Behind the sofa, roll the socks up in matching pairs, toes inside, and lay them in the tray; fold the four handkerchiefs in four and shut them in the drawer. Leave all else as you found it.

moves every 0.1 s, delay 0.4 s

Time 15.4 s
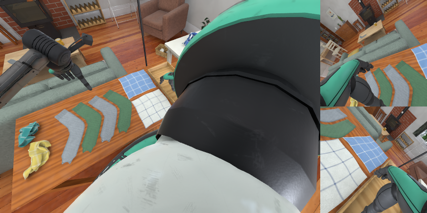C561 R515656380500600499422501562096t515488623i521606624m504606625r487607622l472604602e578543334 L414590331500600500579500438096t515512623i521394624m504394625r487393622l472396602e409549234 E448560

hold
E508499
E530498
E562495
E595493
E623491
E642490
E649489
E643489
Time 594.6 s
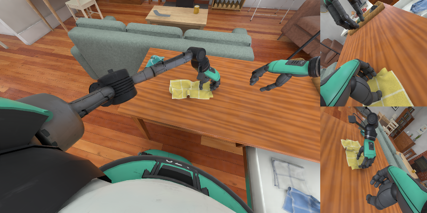C561 R600593323496600504437495577026t515526625i521568625m504567625r488568622l473570609e626545220 L561621343502600500400502508040t515481624i521426625m504426625r487425621l472423609e466568304 E515554

L500502500
L500503500
L500503500
L500503500
L499502500
L499502500
hold
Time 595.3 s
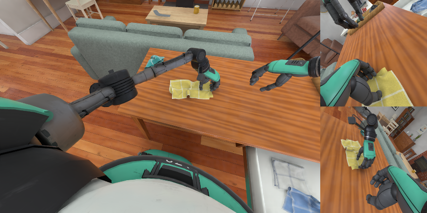C561 R600593323496600504437495577026t515526625i521568625m504567625r488568622l473570609e626545220 L561622344502600500400502508040t515481624i521426625m504426625r487425621l472423609e466568304 E515554

R500500500
hold
Lt500497500i500503500m500503500r500503500l500503500
Lt500495500i500505500m500505500r500505500l500505500
Lm500505500
L500503500t500495500i500505500m500505500r500505500l500505500
Lt500496500i500505500m500505500r500505500l500505500
Lt500496500i500505500m500505500r500505500l500505500
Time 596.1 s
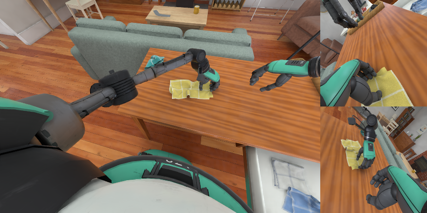C561 R600593323496600504437495577026t515526625i521568625m504567625r488568622l473570609e626545221 L561623344502600500400502508038t515481624i521427625m504427625r487427621l472425609e466568304 E515554

Lt500495500i500505500m500505500r500505500l500505500
Lt500495500i500505500m500505500r500505500l500505500
Lt500494500i500505500m500505500r500505500l501506500
Lt500494500i500505500m500505500r500505500l501506500
Lt500494500i500505500m500505500r500505500l500505500
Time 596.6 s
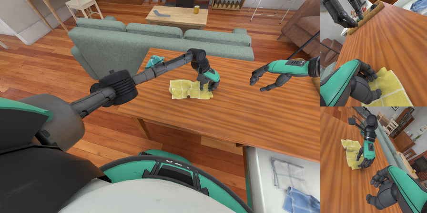C561 R600593323496600504437495577026t515526625i521568625m504567625r488568622l473570609e626545221 L561623344501600500400501508026t515477625i521435625m504435625r487435621l472432609e467568304 E515554

L500502500t500494500i500505500m500505500r500505500l500505500
Lt500493500i500506500m500505500r500505500l500505500
L500503500t500493500i500506500m500505500r500505500l500505500
Lt500493500i500506500m500505500r500505500l500505500
L499503499t500492500i500507499m500506500r500505500l500505500
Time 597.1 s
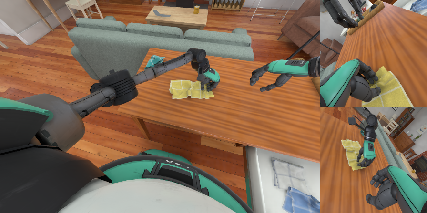C561 R600593323496600504437495577026t515526625i521568625m504567625r488568622l473570609e626545221 L561623344501600500400501508013t515471625i521442626m504443626r487442622l472441609e467568304 E515554

Lt500491499m500506499r500505500l500505500
Lt501494498m500501499r500504500
Lt502485495i499508497m500503498
Lt503477491i498512495m500505497
Lt504472489i498515494m500507497
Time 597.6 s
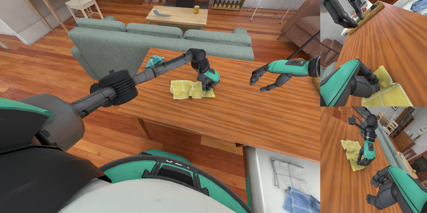C561 R600593323496600504437495577026t515526625i521568625m504567625r488568622l473570609e626545221 L561622344502600500400502508000t514465626i521450626m504451626r487450622l472448609e466568304 E515554

hold
Lm501506497
hold
hold
hold
hold
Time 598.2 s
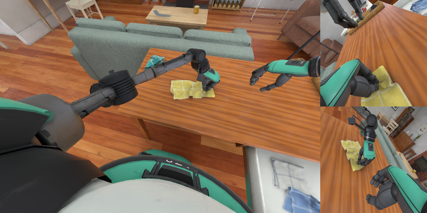C561 R600593323496600504437495577026t515526625i521568625m504567625r488568622l473570609e626545221 L561623344502600500400502508000t513462625i520450625m503452625r487453622l472451609e466569304 E515554

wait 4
L499504500
hold
L499503500
hold
hold
L500498500t505474490
L499495501t504475490
L499493501t504476490i500514494m501505497
L499492500t504476491
L500490500t504477491
L500491500i496511495m501506497
L500494500
hold
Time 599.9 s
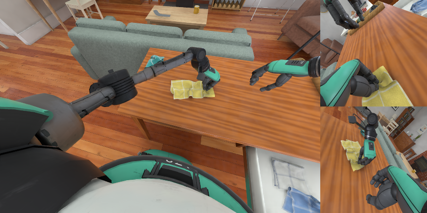C561 R600593323496600504437495577026t515526625i521568625m504567625r488568622l473570609e626545220 L561621344502600500400502508000t513462625i521450625m503452625r487453622l472451609e466568304 E515554

hold
hold
Lt505479492i499512495
hold
hold
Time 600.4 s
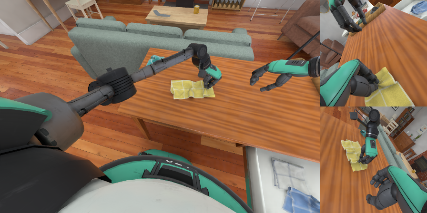C561 R600593323496600504437495577026t515526625i521568625m504567625r488568622l473570609e626545220 L561618344502600500400502508000t512460625i521452625m504451625r487453622l472451609e465567305 E515554

Li496510496
hold
hold
hold
hold
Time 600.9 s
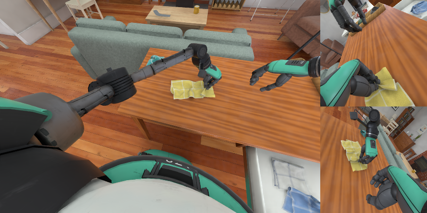C561 R600593323496600504437495577026t515526625i521568625m504567625r488568622l473570609e626545220 L561618344502600500400502508000t513461625i524454624m504450626r487453622l472451609e465567305 E515554

hold
hold
hold
hold
hold
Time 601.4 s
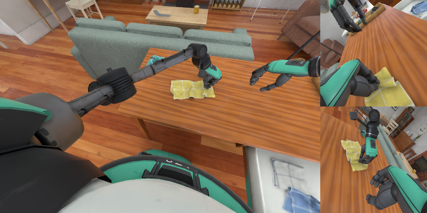C561 R600593323496600504437495577026t515526625i521568625m504567625r488568622l473570609e626545220 L561618344502600500400502508000t512461625i522453624m504450626r487453622l472451609e465567305 E515554

hold
hold
hold
hold
hold
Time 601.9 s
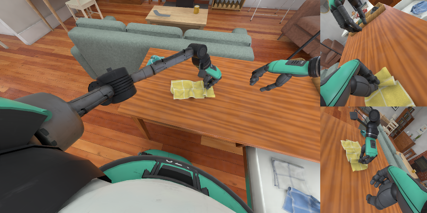C561 R600593323496600504437495577026t515526625i521568625m504567625r488568622l473570609e626545220 L561618344502600500400502508000t512461625i522453624m504450626r487453622l472451609e465567305 E515554

hold
hold
hold
hold
hold
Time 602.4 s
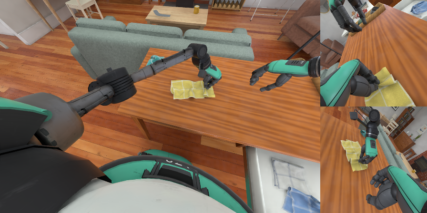C561 R600593323496600504437495577026t515526625i521568625m504567625r488568622l473570609e626545220 L561618344502600500400502508000t512461625i522453624m504450626r487453622l472451609e465567305 E515554

hold
hold
hold
hold
hold
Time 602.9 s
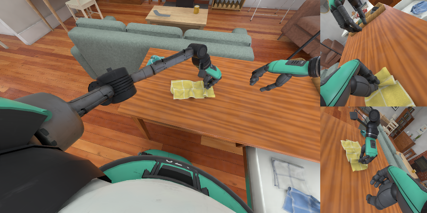C561 R600593323496600504437495577026t515526625i521568625m504567625r488568622l473570609e626545220 L561618344502600500400502508000t512461625i522453624m504450626r487453622l472451609e465567305 E515554

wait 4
L501503499
L503506499
L504507499500501500500
L504506499
L502504500
hold
hold
hold
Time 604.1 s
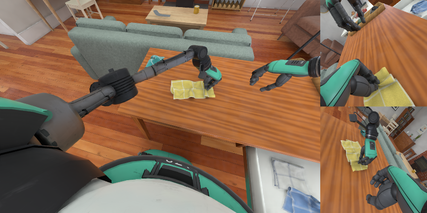C561 R600593323496600504437495577026t515526625i521568625m504567625r488568622l473570609e626545220 L562620343502600500400502509000t512461625i522453624m504450626r487453622l472451609e467567304 E515554

hold
L502500499
L504499499500499500500t505487495i499502499m500501498r500495500l499495500
L505499500t504502499i500490501m500490500r500490500l499488501
L506498500t503512500i500481501m500484500r500478502l500482500
L507497499t504514500i500482501m501485500r500485500
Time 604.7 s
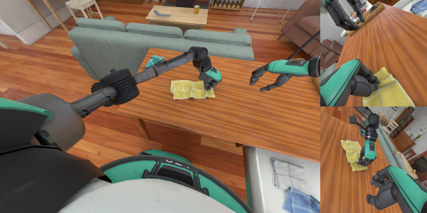C561 R600593323496600504437495577026t515526625i521568625m504567625r488568622l473570609e626545220 L563621343502600500400502509000t512461625i522453624m504450626r487453622l472451609e468568304 E515554

L507496499t501513501i499485500m500490500r500490499l501493499
L505496500t500505500i499494500r500497499l501495500
L504495500t500501500i499499499m500499500
L504494500
L504493500e501493503
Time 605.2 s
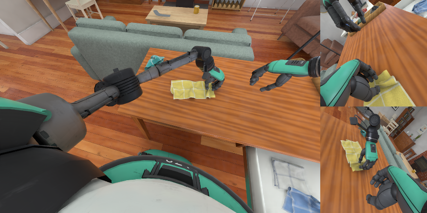C561 R600593323496600504437495577026t515526625i521568625m504567625r488568622l473570609e626545220 L566620343502600500400502508021t515471624i522435626m504435625r487434622l472434610e470567303 E515554

L503492500e499491505
L501492500e498493504
Le499496502
L500498499
hold
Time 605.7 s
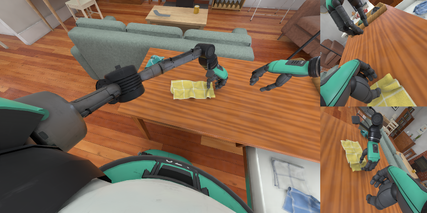C561 R600593323496600504437495577026t515526625i521568625m504567625r488568622l473570609e626545220 L568617343502600500400502508026t515474624i521433625m504433625r487432622l473430610e473564304 E515554

hold
R502500498 L497495502500493500500t500503500i500497500m500497500r500497500l500497500
R504500496 L494491504500487499500
R505499496 L493489505500484499500
R505499496 L493490504500483499500
R506500496 L494490504500483499500
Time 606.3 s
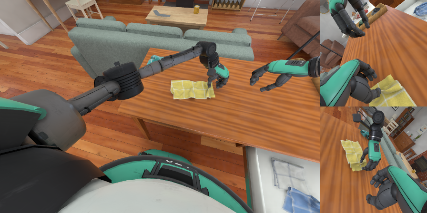C561 R600593323496600504437495577026t515526625i521568625m504567625r488568622l473570609e626545220 L568615343502600500400502508026t515474624i521433625m504433625r487432622l473430610e472562305 E515554

R507500496 L495491504500483499500
R506500496 L495492504500483499500
R505500496 L495494504500484499500
R505500496 L496495504500484499500
R505499497 L496495504501483500500
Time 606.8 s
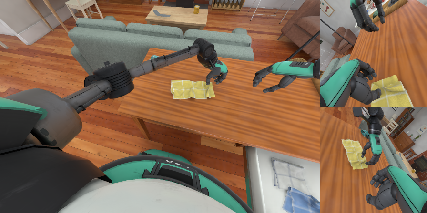C561 R602593321496600504437495577026t515526625i521568625m504567625r488568622l473570609e627544218 L565610346503600501402503480032t515477624i521430625m504430625r487429622l473427610e463563307 E515554

R505500497 L497497503501483500500
R505500496 L498498503500484500500e500500500
R505500496500499499500 L498499503500484500500
R505499496 L498499503500483500500
R505499497500499500500 L498500503500483500500
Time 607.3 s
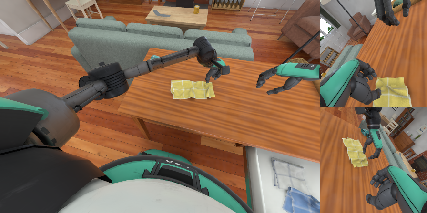C561 R605593319496600504437495577026t515526625i521568625m504567625r488568622l473570609e627543217 L563607348505600502411505454032t515477624i521430625m504430625r487429622l473427610e459564308 E515554

R505499497 L499500503500483500500
R505499496 L499501503500484500500
R506500496 L499501503500484500500
R505500497500499500500 L498501503500483501500
R504500497 L499501503500483501500
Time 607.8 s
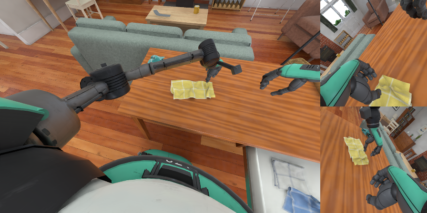C561 R608593317497600504436495577026t515526625i521568625m504567625r488568622l473570609e627542215 L562607350504600504432506427032t515477624i521430625m504430625r487429622l473427610e461565307 E515554

R504499497500499500500 L499501503500484500500e512497498
R505499497 L500501502500484500500
R505500497500499500500 L500501503500483501500
R504500497 L501502502500484500500e515495497
R503500498 L500501501501490500500
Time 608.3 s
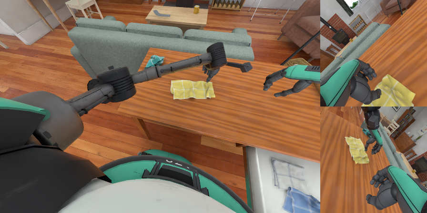C561 R611593316496600504435495576026t515526625i521568625m504567625r488568622l473570609e627541214 L561607351502600505458505410032t515477624i521430625m504430625r487429622l473427610e466566305 E515554

hold
hold
hold
L507511506498499501500t500498500i500501500m500503500r500502500l500502500e512491500
L514523512496498501500t500496499m500501499e523484497
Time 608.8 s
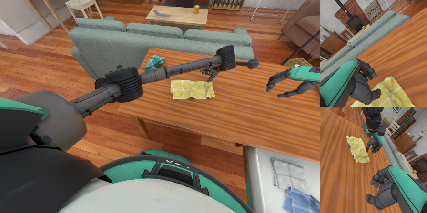C561 R613593314496600504434495575026t515526625i521568625m504567625r488568622l473570609e627540213 L561608353501600505483506402032t515477624i521430625m504430625r487429622l473427610e472564304 E515554

L512529511497498501500t501489498i500504499m500503499e523486495
L507529506498499500500t500499500i500499500m500501500e516492495
L502519502t500494499i500503500m500502500e508497497
Lt499505501i500499501m500500501e502499499
R499499499 Lt500498500i500501500m500501500r500505500l500505500
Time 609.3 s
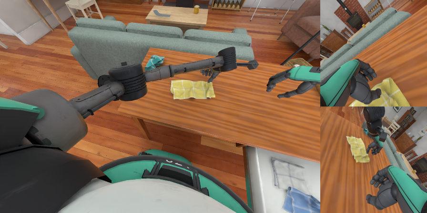C561 R613593314497600504434495575026t515526625i521568625m504567625r488568622l473570609e627540213 L564613355500600503485503401029t515475624i521431625m504431625r487431622l473429610e478561303 E515554

Lt500505501m500499500r500501500l500500499
hold
Lr500498500l500498500
hold
hold
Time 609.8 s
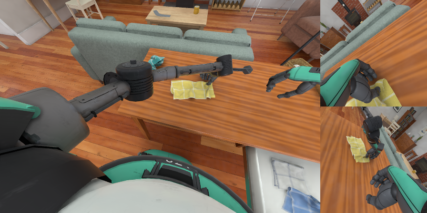C561 R613593314496600504434495575026t515526625i521568625m504567625r488568622l473570609e627540213 L565621357500600501486501401024t515471624i521432625m504433625r487432622l473430610e482559302 E515554

L500500500
L500501500
hold
L500502500
L500502500
L500502500
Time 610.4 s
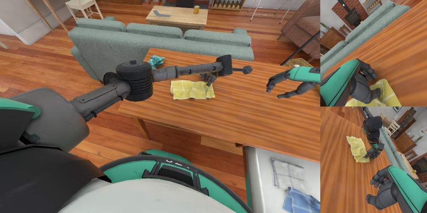C561 R613593314496600504434495575026t515526625i521568625m504567625r488568622l473570609e627540213 L565621357500600501486501401027t515474624i521433625m504432625r487432622l473430609e482559302 E515554

L500502500
hold
hold
hold
Lt500495500i500503500m500504500r500506500l500505500
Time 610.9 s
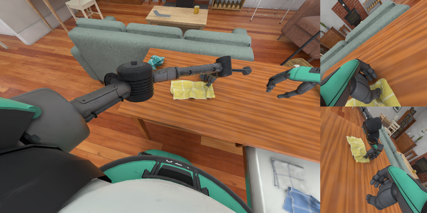C561 R613593314496600504434495575026t515526625i521568625m504567625r488568622l473570609e627540213 L566622357500600501486501401027t515474624i521433625m504432625r487432622l473430609e482559302 E515554

hold
Lt500495500m500504500r500506500l500506500
Lt500496500i500503500m500505500r500506500l500506500
Lt500496500i500503500r500506500l500506500
Lt500496500m500505500r500506500l500506500
Lt500496500i500503500m500505500r500506499l500506500
L500501500t500495500i500503500m500505500r500506499l500506500
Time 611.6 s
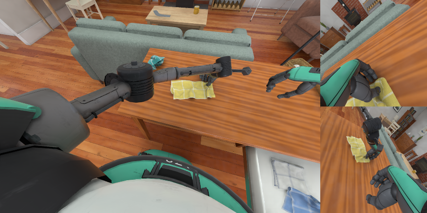C561 R613593314496600504434495575026t515526625i521568625m504567625r488568622l473570609e627540213 L566623357500600501486501401020t515470624i521435625m504436625r487438622l472435610e483559301 E515554

Lt500495500i500503500m500505500r500506500l500506500
L500502499t500495500i500504501m500505500r501505500l500506500
Lt500494500m500505500r501505500l500505499
Lt500494500i500505500m500505500
Lt500493500i500507500m500505500
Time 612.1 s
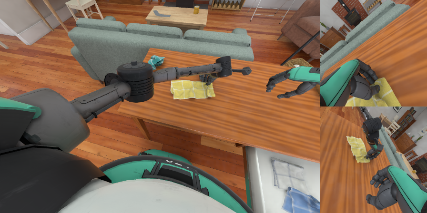C561 R613593314496600504434495575026t515526625i521568625m504567625r488568622l473570609e627540213 L566623357500600501486501401009t515465625i521439625m504443625r487447621l472444610e483559301 E515554

Lt500493499i500507499m500506499
Lt500497499i500508499m500505499
Lt500492497m500503498
Lt501483494i499510496m501505497
Lt502475490i499514494m501507496
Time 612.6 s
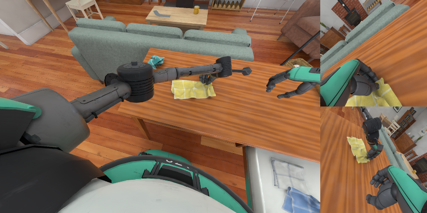C561 R613593314496600504434495575026t515526625i521568625m504567625r488568622l473570609e627540213 L566623357500600501486501401000t515460625i521444626m504448626r488453622l472451609e483559302 E515554

L499502500t503472489i499515494
hold
hold
L500502500i496514494
hold
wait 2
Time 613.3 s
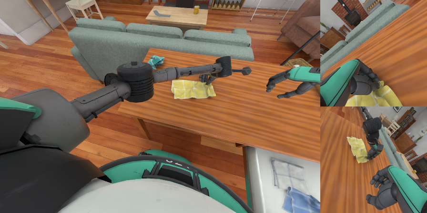C561 R613593314496600504434495575026t515526625i521568625m504567625r488568622l473570609e627540213 L566622357500600501486501401000t516460626i524447626m504450626r488453622l472451609e483559302 E515554

hold
hold
L500503500
hold
hold
L499502500500499500500
hold
L500502500500500500500
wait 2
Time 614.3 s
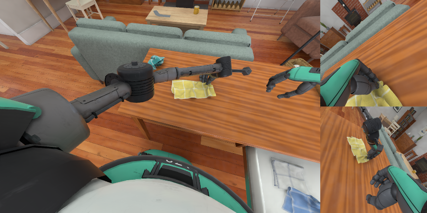C561 R613593314496600504434495575026t515526625i521568625m504567625r488568622l473570609e627540213 L566623357500600501486501401000t515459625i520446626m504450626r488453622l472451609e483559301 E515554

L499496500t502475490
L498491499e496494505
L498488499t502476490e495491507
L498487499e496491507
L498488499t502476491i500514495e496493506
L499488500t502477491
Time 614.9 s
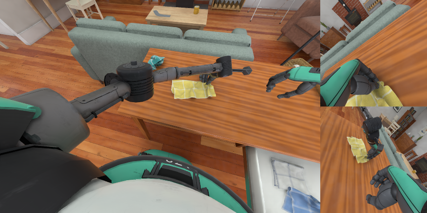C561 R613593314496600504434495575026t515526625i521568625m504567625r488568622l473570609e627540213 L565621357500600501486501401000t515459625i520446626m504450626r488453621l472451609e482559302 E515554

L499493499
hold
L500499500
hold
hold
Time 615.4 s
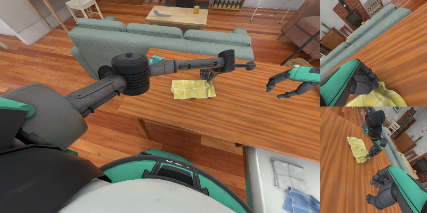C561 R613593314496600504434495575026t515526625i521568625m504567625r488568622l473570609e627540213 L565616356500600501486501401000t515459626i521446627m504450626r488454621l472451609e480555305 E515554

hold
R499496502500502501500t500495500i500505500m500506500r500506500l500505500 L495487498501501497500
R497492503500504502500t500493500i500507500m500507500r500507500l500507500 L489475497502502495500
R495490504500504502500 L485469497502502494500
R495490504500504502500 L485470496501502494500
R495490505500505502500 L485471496501503494500
R495491505500505502500 L485471496501503494500e470493510
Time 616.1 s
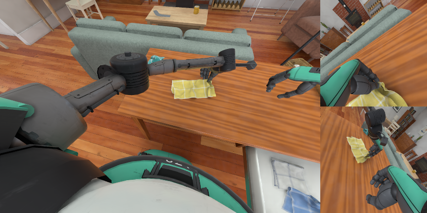C561 R613593314496600504434495575027t515526625i521568625m504568625r488568622l473570609e627540213 L565615356501600501486501401000t516459626i522446627m504450626r488454621l472451609e478555306 E515554

R494491505500504502500 L484472496501503494500e471492508
R493491504500504502500 L484472496500503493500e471494506
R492491504500504503500 L483473497500503493500e470496504
R492492504500503503500 L481474497500504493500e469496503
R491492505500503503500 L481474497500505492500
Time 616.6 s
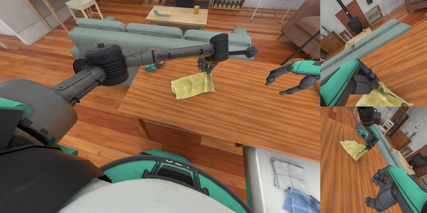C561 R610588317493600504442492581040t515519625i521574625m504574625r488575622l473577609e627540213 L557598354513599505482508402000t516459625i522446627m504450626r488454621l472451609e461553312 E515554

R490492506500503503500 L480474497500505492500
R489493506500503504500 L479475496500505492500
R488493506500502504500 L479475497500504492500
R487493505500502503500 L479476497500504492500
R487492506500503503500 L479476498500505492500
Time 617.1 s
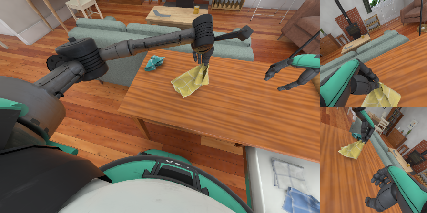C561 R606584319488599505448490585040t515519625i521574625m504574625r488575622l473577609e627540214 L548583352527596505476512404000t516459625i522446627m504450626r488454621l472451609e445550314 E515554

R486492506500503504500 L478476498500505492500
R486491507499503504500 L478476498500505492500e468493491
R485491507499503504500 L478476498500506491500
R484490508500503505500 L478476499500506491500
R482490508500503505500 L477477499499506491500
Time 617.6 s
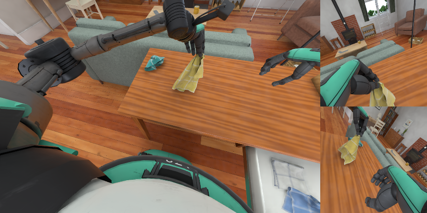C561 R600580323482598505453487587040t515519625i521574625m504574625r488575622l473577609e627541216 L538570351541591503471516406000t516459625i522446627m504450626r488454621l472451609e428549312 E515554

R481490508499503505500 L477477499499507491500
R480490509499503505500 L477477499500507491500
R481490509500503505500 L478479499500506491500
R488493505500502503500 L486487500
L495495500499501498500
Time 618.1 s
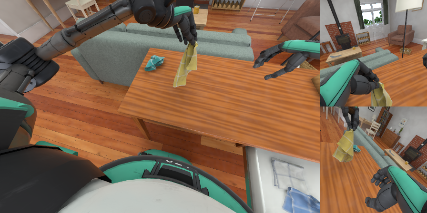C561 R591575327474596505459484590040t515519625i521574625m504574625r488575622l473577609e627543220 L527557350555583498464522409000t516459625i522446627m504450626r488454621l472451609e412546306 E515554

L501499500
hold
R500500500
hold
hold
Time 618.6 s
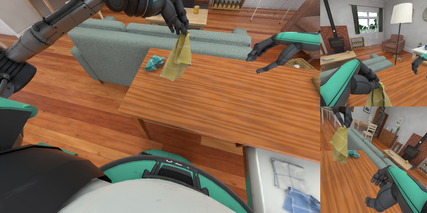C561 R584571330469595505464483592040t515519625i521574625m504574625r488575622l473577609e626544224 L518548349564576494460526412000t516458625i522446627m504450626r488454621l472451609e402544300 E515554

R500500501
R500500501
hold
hold
hold
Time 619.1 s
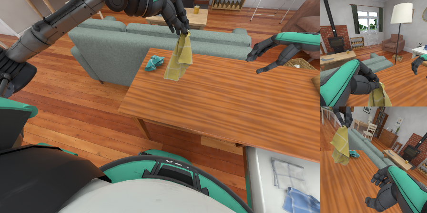C561 R584571330468595505464483592040t515519625i521574625m504574625r488575622l473577609e626544224 L519548349564576493460526412000t516458625i522446627m504450626r488454621l472451609e402544300 E515554

hold
hold
hold
hold
hold
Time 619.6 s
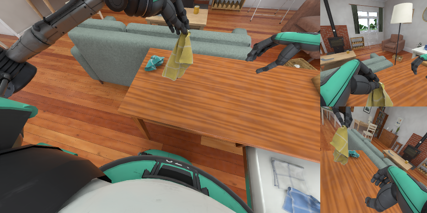C561 R584571330468595505464483592040t515519625i521574625m504574625r488575622l473577609e626545225 L519548349564576493460526412000t516458625i522446627m504450626r488454621l472451609e402544300 E515554

hold
hold
hold
hold
hold
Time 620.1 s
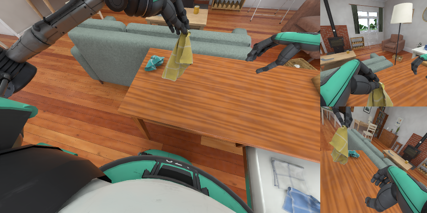C561 R584571330468595505464483592040t515519625i521574625m504574625r488575622l473577609e626545225 L519548349564576493460526412000t516458625i522446627m504450626r488454621l472451609e402544300 E515554

hold
hold
hold
hold
hold
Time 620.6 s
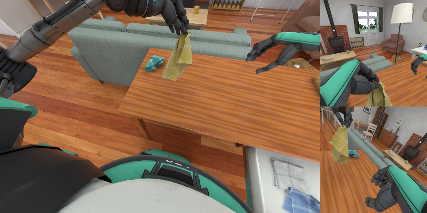C561 R584571330468595505464483592040t515519625i521574625m504574625r488575622l473577609e626545225 L519548349564576493460526412000t516458625i522446627m504450626r488454621l472451609e402544300 E515554

hold
hold
hold
hold
hold
